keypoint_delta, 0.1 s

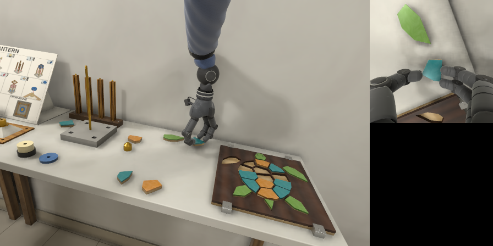R 94 385 730, 0 100 0, 70 0 72, 36, tips 0 -31 159, 15 28 160, -15 29 160. Base. Camera 409, 5 39 92, 99 -11 0

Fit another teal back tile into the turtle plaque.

R503483497517500505484500494t500504499i500497499m500498499 B500500500
